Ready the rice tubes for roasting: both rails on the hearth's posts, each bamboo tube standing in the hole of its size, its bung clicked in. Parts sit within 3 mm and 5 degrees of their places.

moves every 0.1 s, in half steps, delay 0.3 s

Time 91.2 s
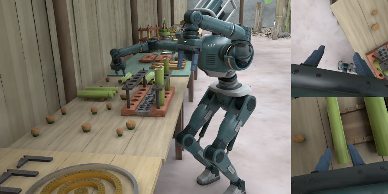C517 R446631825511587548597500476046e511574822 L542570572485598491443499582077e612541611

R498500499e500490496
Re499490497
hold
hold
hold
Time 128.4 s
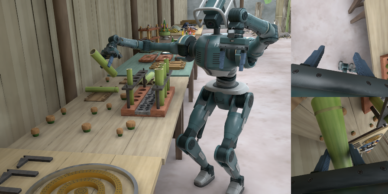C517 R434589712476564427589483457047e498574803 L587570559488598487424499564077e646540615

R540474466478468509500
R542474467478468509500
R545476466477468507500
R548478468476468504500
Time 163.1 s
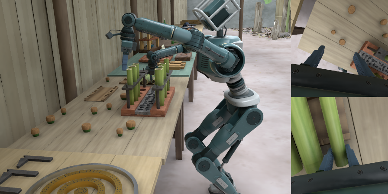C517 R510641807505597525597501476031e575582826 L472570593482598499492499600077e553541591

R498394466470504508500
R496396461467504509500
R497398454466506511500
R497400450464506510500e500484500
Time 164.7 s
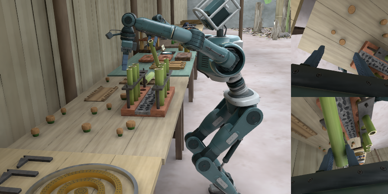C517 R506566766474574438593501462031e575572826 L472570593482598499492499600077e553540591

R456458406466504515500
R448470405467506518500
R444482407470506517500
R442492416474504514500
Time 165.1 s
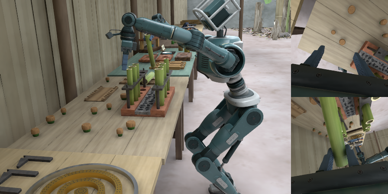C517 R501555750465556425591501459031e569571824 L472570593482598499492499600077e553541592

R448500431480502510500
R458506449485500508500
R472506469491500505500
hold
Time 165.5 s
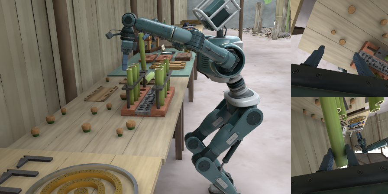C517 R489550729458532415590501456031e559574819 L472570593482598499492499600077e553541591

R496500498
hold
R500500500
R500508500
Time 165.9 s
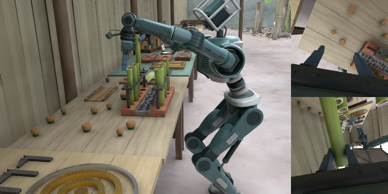C517 R484551723457526413590501456031e554576816 L472570593482598499492499600077e553541591

R497522501
R497536501
R500546500
R500560500
R500580500503500499500
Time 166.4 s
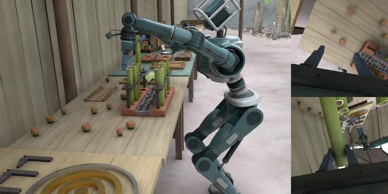C517 R484553723457526413590501456031e554577816 L472570593482598499492499600077e553541591

R496608498
R496616498
R498608499e517524506
R498594499504500497500
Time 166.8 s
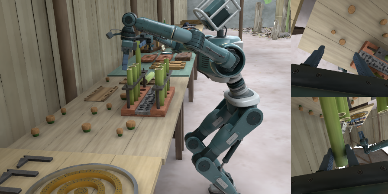C517 R484563723457525413590502456031e557581818 L473570593482598500492499600077e553541591

R498580499
R498574499
R498570499
R498568499
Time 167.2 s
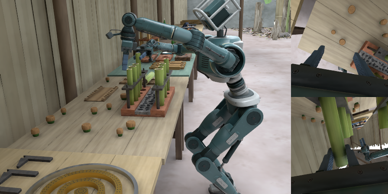C517 R483582723456525414589501455031e561586820 L473570593482598499492499600077e553541591

R498552499
R500522500
R500518500
hold
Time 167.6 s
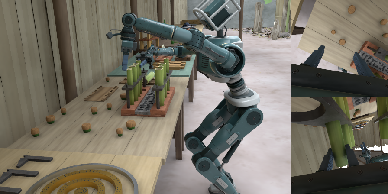C517 R483592723457526414589501455031e563590820 L473570593482598499492499600077e553541591

hold
R500510500504498495519
R500504500
R498496499503500499500
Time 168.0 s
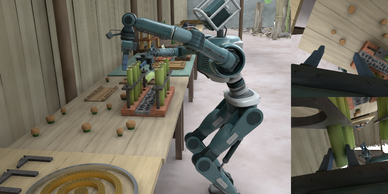C517 R483593723456525414589501455031e563590820 L473570593482598499492499600077e553541591

hold
hold
hold
R508492515500500500504
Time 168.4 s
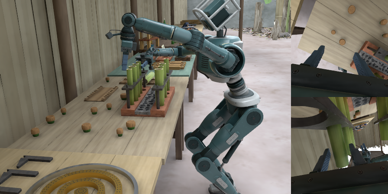C517 R483594723457527414590501455050e563590820 L472570593482598499492499600077e553541591

R517484534503500499500
R524482553511498494500
R526486563520496490500
R522492570528496487500
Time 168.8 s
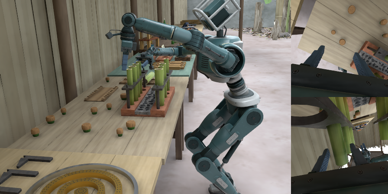C517 R484593724457527414590501455054e564589820 L472570593482598499492499600077e553541591

R519500573532496484500
R514508573534496483500
R511514571536496484500
R508518568536496484500
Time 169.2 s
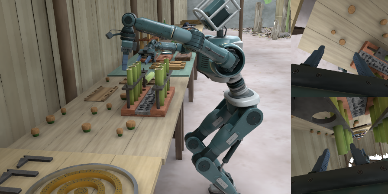C517 R489590738461543419591501458054e571583824 L472570593482598499492499600077e553541591

R505522564536496484500
R503524563536494484500
R503526563536494484500
R504528562536496484500
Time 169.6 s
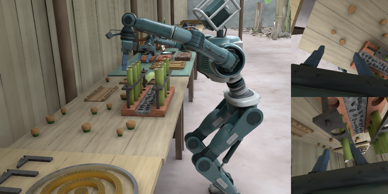C517 R491593753469567432592501460054e571580825 L472570593482598499492499600077e553541591

R504528562535496486500
R502528561535496486500e481486493
R502530561535496486500e482488491
R502530561537496487500
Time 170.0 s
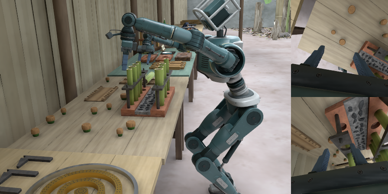C517 R491598765479583448593501463054e567579823 L472570593482598499492499600077e553541591

R503532559537494487500
R503532559537496487500
R503532559536496488500
R504532562536496488500
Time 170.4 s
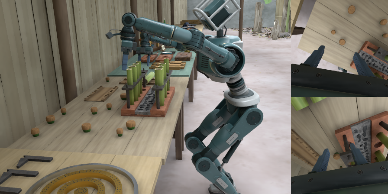C517 R492604777488595471594501466054e563577822 L472570593482598499492499600077e553540591

R504534562536496488500
R505536560537496487500
R505538560536494488500
R506540562538494489500
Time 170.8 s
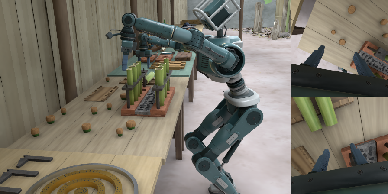C517 R492612791499600499595501470054e560577820 L472570593482598499492499600077e553540591

R507542565538496489500
R509542562536496490500
R509542557533496491500
R508534548525496494500
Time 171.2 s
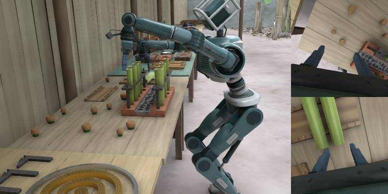C517 R493620804506596526596501473054e559579819 L472570593482598499492499600077e553540591

R507526537518498495500
R506514520510498498500
R501506507
hold
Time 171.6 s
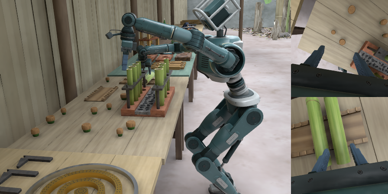C517 R495628815511588546597501476054e558581819 L472570593482598499492499600077e553540591

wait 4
R499498497
hold
hold
hold
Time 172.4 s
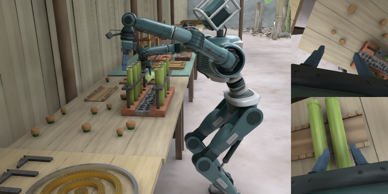C517 R495629817511587548597501476054e559581819 L472570593482598499492499600077e553540591

R501518503500502500500
R503534504
R503548504
R500550500
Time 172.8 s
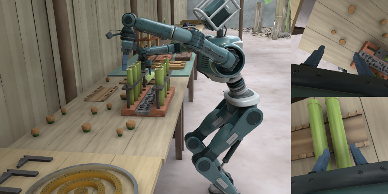C517 R495629817511587548597501476054e559581819 L472570593482598499492499600077e553540591

R500544500
R500532500
R500516500
R500506500
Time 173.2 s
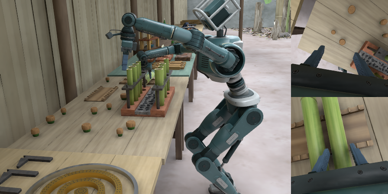C517 R495636817511587548597501476054e559584819 L472570593482598499492499600077e553540591

hold
hold
R500500500500500500460
R500500500500500500460
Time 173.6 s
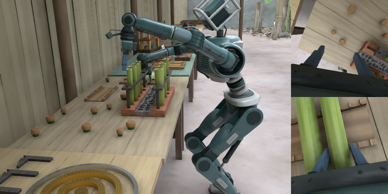C517 R495642817511587548597501475054e559585818 L472570593482598499492499600077e553540591

R500500500500500500460
R500500500501500498490
R500496500500500500490
R500478500502500501490
R499456497500500500500
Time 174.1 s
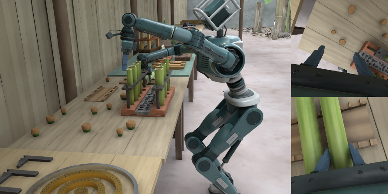C517 R495642817511587548597501476047e559585818 L472570593482598499492499600077e553540591

R494428489490500502500
R488410474480500506500
R482400463472500509500
R479400455467500509500
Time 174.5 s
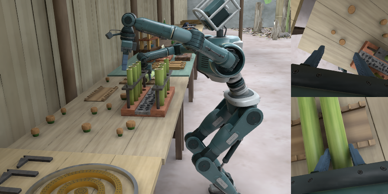C517 R495638817511587548597501476047e559584819 L472570593482598499492499600077e553540591

R478402452464498510500
R477406450464498510500
R477412450463498509500e485466491 Le500502500
R477414450463498509500e489460490
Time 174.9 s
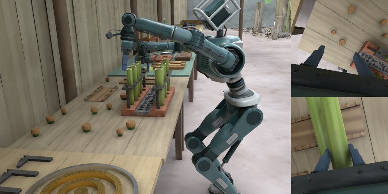C517 R492619810506596529597501475047e559579819 L472570593482598499492499600077e553540591

R479416450464498510500e489466490
R480418449464498510500e484466488
R481420447464498510500e482470487
R482420445465500508500e485478484
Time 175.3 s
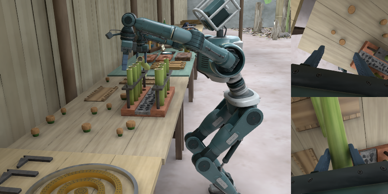C517 R488600800500600501597501477047e556572817 L472570593482598499492499600077e553541592

R483422443463500509500
R483420441463498509500
R485420438463498509500
R485422433464498510500
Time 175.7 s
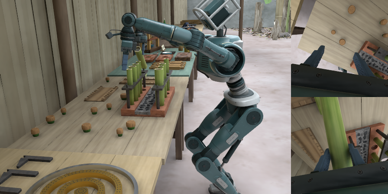C517 R484586790494597477597501478047e553566815 L472570593482598499492499600077e553540591

R488426428463500509500
R492430423463500509500
R501438414463498509500
R509452405463498509500
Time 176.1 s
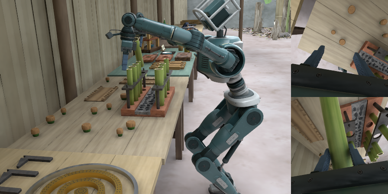C517 R481568776488585448598501479047e549564811 L472570593482598499492499600077e553541592

R524478403465498508500
R535504412468500507500
R537518436476500504500
R530522459483500503500
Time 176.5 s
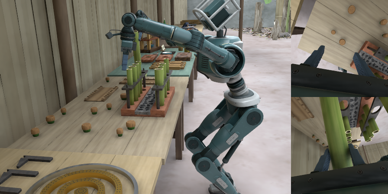C517 R481555758484566427598501480047e547565810 L472570593482598499492499600077e553541592

R517514482
R507506494
hold
hold
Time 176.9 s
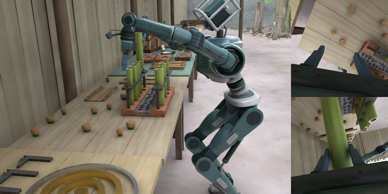C517 R487557743482551416598501480047e553573815 L472570593482598499492499600077e553541592

R501512503497500501500
R503528504
R503542504498500499500
R501550503
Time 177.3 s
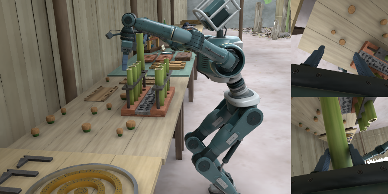C517 R488558743482550415598501480047e553574816 L472570593482598499492499600077e553541592

R500568500
R498596499504498497500
R496616498
R497618496
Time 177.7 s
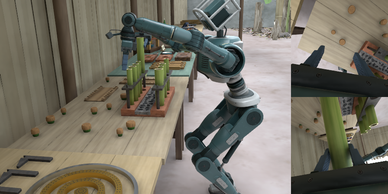C517 R489566743481549415598501479047e557577818 L473570593482598500492499600077e553541592

R499606497
R499592497
R498580499504500497500
R500574500
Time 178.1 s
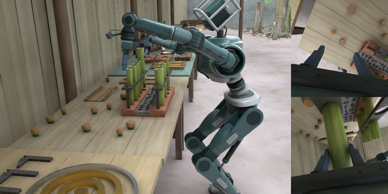C517 R488584743482549415598501480047e561583820 L473570593482598499492499600077e553541591

R501572498
R499568497
R498542499
R500518500
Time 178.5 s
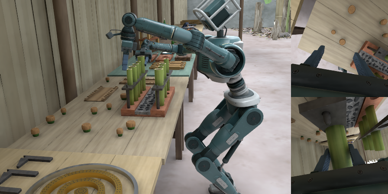C517 R488597743482549415598501480047e564586821 L473570593482598499492499600077e553541591

R500516500
hold
hold
R501510498505500498519
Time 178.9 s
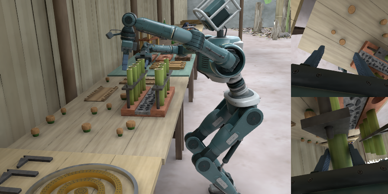C517 R488600743482549415598501480047e565588821 L473570593482598499492499600077e553541591

R501504498
R498496499
R500496500
hold
hold
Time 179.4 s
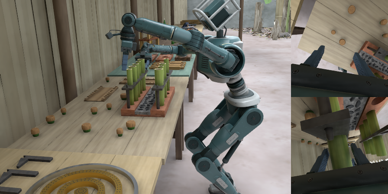C517 R488601743482550415598500480064e565588821 L472570593482598499492499600077e553541592

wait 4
R499500502
hold
hold
hold
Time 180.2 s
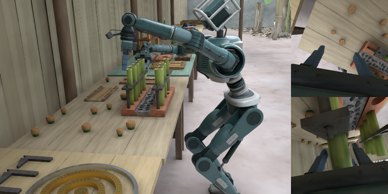C517 R488601743482551416598500480066e564587821 L472570593482598499492499600077e553541592

R504492515
R508484535
R508480553510500498500
R510482560522500495500
R505488564530500492500e501474503
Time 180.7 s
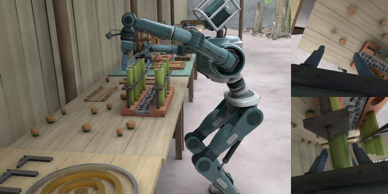C517 R488599745482551416598500480066e565587821 L472570593482598499492499600077e553541592

R502498567535500492500e494478499
R499508564537500493500e486482496
R496514560537500491500e481484493
R494516559537500491500e482488491
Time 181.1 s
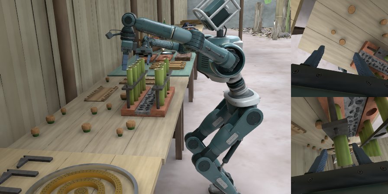C517 R490596758484564425598500479066e567583823 L472570593482598499492499600077e553541591

R492518558537500491500
R492522556537500491500
R492522554537502493500
R493524552537502493500
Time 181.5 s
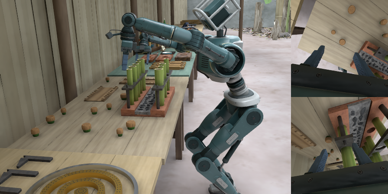C517 R489599770488582445598500479066e564580822 L472570593482598499492499600077e553541591

R491522551537500493500
R490524550537500491500
R490524549537500491500
R492526549537500491500
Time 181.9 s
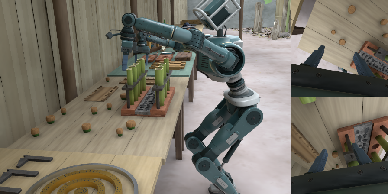C517 R487604782492594468598500478066e560578820 L472570593482598499492499600077e553540591

R490526549537502491500
R491526547537502491500
R491526547537500493500
R491528547537500493500
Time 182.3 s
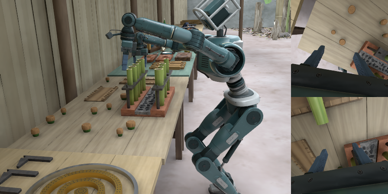C517 R485609792499600494598500478066e555577817 L472570593482598499492499600077e553540591

R491528547537500491500
R491530547537500491500
R491530547537500491500
R490534549537500491500
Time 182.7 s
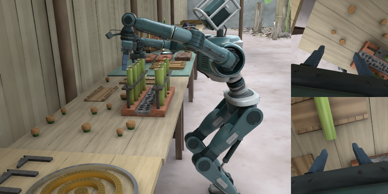C517 R483615802504598520597500477066e551577814 L472570593482598499492499600077e553540591

R492534549537502493500
R493534548535502492500
R492532545532500493500
R492530536525500494500
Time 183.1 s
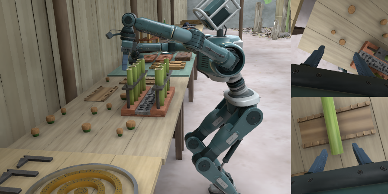C517 R481621812511588546597500477066e547578810 L472570593482598499492499600077e553540591

R494522528517500497500
R498512514510500498500
hold
hold
